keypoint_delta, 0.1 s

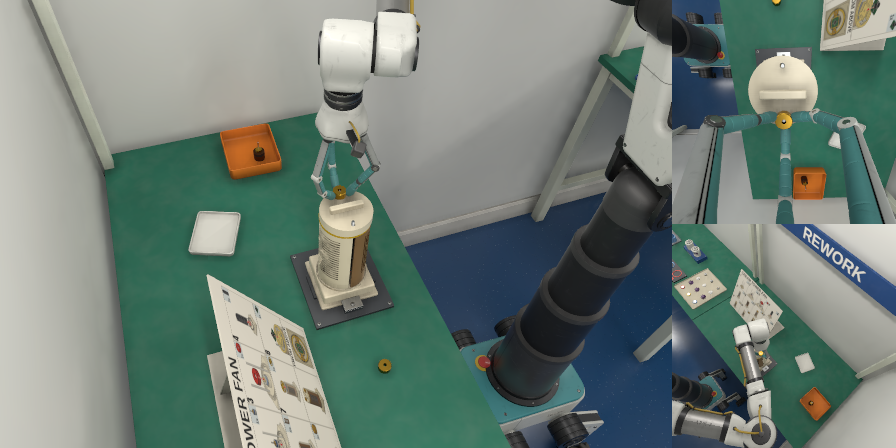R 26 729 674, 0 100 -1, -98 0 22, 18, tips 0 -17 198, 14 9 199, -10 8 199. Base. Camera 979, 2 78 63, 100 -3 0

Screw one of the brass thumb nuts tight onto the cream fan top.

R503500498478500491521500509t500516495i481485492m520485490 B500500500
